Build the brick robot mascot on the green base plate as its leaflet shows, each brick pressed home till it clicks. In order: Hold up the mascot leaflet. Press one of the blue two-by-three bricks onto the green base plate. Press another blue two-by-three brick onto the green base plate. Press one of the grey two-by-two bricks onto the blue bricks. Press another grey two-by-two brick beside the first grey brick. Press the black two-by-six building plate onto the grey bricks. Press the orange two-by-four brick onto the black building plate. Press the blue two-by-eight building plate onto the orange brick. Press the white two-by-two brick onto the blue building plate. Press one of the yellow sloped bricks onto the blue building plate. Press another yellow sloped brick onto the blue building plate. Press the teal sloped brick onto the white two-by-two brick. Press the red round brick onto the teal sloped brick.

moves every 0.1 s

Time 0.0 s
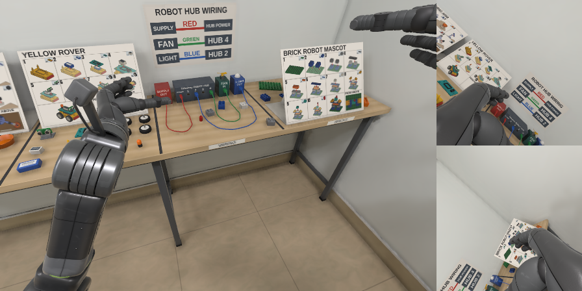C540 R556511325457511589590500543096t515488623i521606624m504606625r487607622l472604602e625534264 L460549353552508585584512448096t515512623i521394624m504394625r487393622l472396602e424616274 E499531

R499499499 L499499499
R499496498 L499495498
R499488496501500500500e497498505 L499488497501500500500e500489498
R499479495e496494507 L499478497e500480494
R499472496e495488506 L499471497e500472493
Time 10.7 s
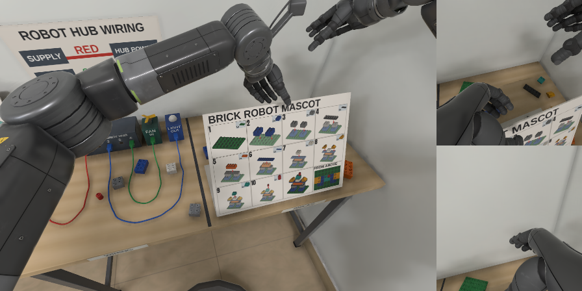C548 R561548387438576518527500596096t515488623i521606624m504606625r487607622l472604602e616553295 L541575358564576487515471406044t515483624i521424625m504424625r488423622l473421609e445546304 E491545

L501515490t500497500i500502500m500503500r500503500l500502500e495495499
L501512492t500495500i500505500m500505500r500505500l500504500e497497499
L501509493t500495500r500505500
L500505495t500496500i500504500m500505500r500505500l500504500
Lt500496500i500504500m500505500r500505500l500504500
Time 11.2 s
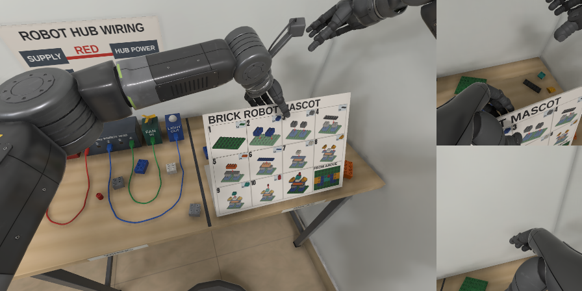C548 R561548387438576518527500596096t515488623i521606624m504606625r487607622l472604602e616553295 L542581355564576487515471406034t515478624i521429625m504429625r488429622l473425609e443545304 E491545

Li500504500m500505500r500505500l500504500
Lt500496500i500504500m500505500r500505500l500504500
Lt500496500i500504500m500505500r500505500l500505500
Lt500496500i500504500m500505500r500505500l500505500
Lt500496500i500504500m500505500r500505500l500505500
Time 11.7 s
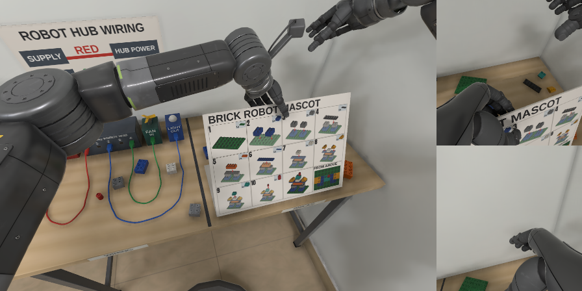C548 R561549387438577518527500596096t515488623i521606624m504606625r487607622l472604602e616553295 L542581355564576487515471406022t515473624i521435625m504437625r488437622l473432609e443545304 E491545

Lt500496500i500504500m500505500r500505500l500505500
Lt500496500i500504500m500505500r500505500l500506500
Lt500496500i500504500m500505500r500505500l500506500
Lt500496500i500505500m500505500r500505500l500506500
Lt500496500i500505500m500505500r500505500l500506500
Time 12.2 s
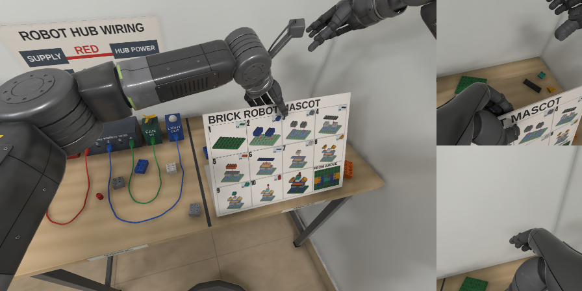C548 R561549387438577518527500596096t515488623i521606624m504606625r487607622l472604602e616553295 L542581355564576487515471406011t515467624i521440625m504444625r488443622l472440610e443545304 E491545

Lt500496500i500505500m500505500r500505500l500506500
Lt500495500i500505500m500499500l500505500
Lt499495500i500506500
Lt499495500i500501500
L499497496t500498499i500504498m500502499r500502500l500502500
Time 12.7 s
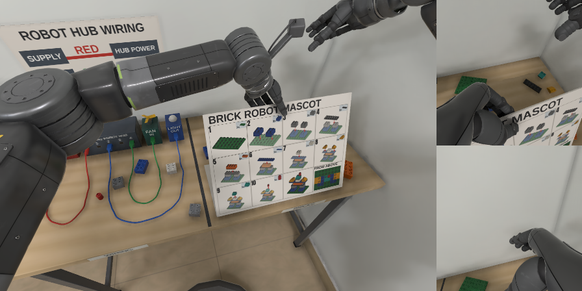C548 R561549387438577518527500596096t515488623i521606624m504606625r487607622l472604602e616553295 L542581355564576487515471406002t515462625i521445627m504445626r488449622l472447610e443545304 E491545

L500496493t502481492i499513494m500507497r500503500l500503500
L502494489t505467482i498522490m501511495
L503491486t506459475i498526487m501512494r501507497
L503488484t506461475r502508496
L502485484t505461476
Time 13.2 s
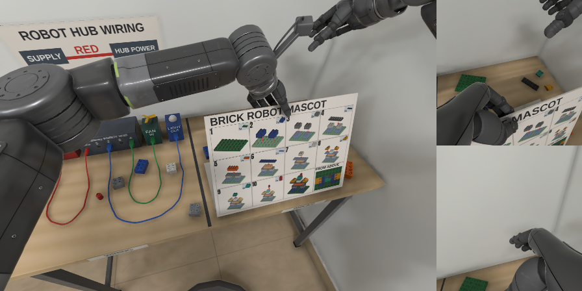C548 R561549387438576517527500596096t515488623i521606624m504606625r487607622l472604602e616553295 L543579350564576487515471406000t516458623i521446626m505448625r487451622l472450610e442543304 E491545

L502481486e500483497
L501475489e502475496
Re500501500 L500471493r500505497e503475495
L498470497e504481496
L488467497e495488497
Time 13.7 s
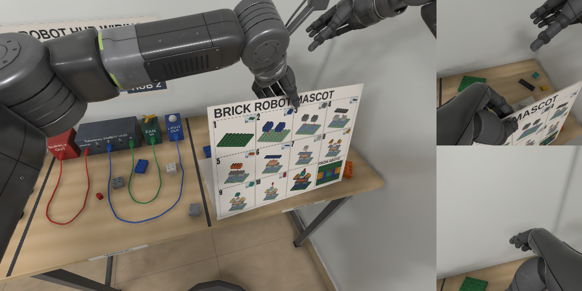C548 R561549387438576518527500596096t515488623i521606624m504606625r487607622l472604602e616553295 L544567346564576487515471406000t516459624i520446626m505449624r487452621l472450610e442533302 E491545

L474464495500499500500e481490496
L458471492e466493495
L448481490500499500500e454496492
L442491488499499500500e450500490
L441496488499499500500e447503486
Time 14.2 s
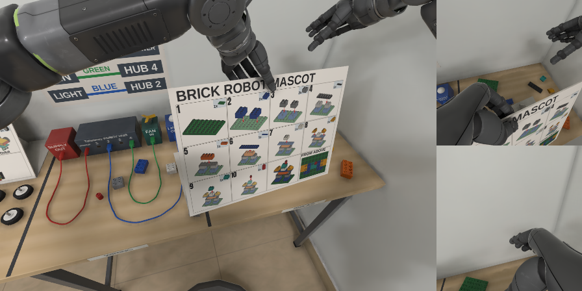C548 R561548387438577517527500596096t515488623i521606624m504606625r487607622l472604602e616553295 L525556343564576488517471406000t516459624i520446626m505449624r487452621l472450610e424530299 E491545

L441498488499499500500
L442500489499499500500
L442499489499499500500
L441499489e452508473
L440498488500499500500
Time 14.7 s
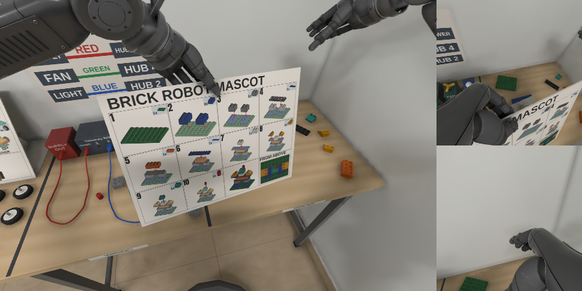C548 R561548387438576517527500596096t515488623i521606624m504606625r487607622l472604602e616553294 L496556337564576490519471406000t516459624i520446626m505449624r487452621l472450610e399534288 E491545

L441499488
L441499488499499500500
L442498489499499500500
L442498489
L441499489500499500500e469510461
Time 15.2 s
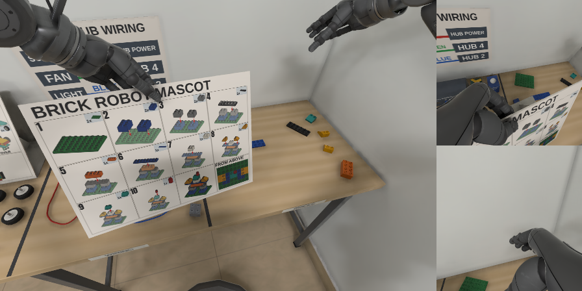C548 R562549388438576517527500596096t515488623i521606624m504606625r487607622l472604602e616553295 L467556332565576491521471407000t516459624i520446626m505449624r487452621l472450610e380540271 E491545

L441499489500498500500e472509459
L441498489e476508459
L442499488499499501500
L441498489
L442499489500499500500
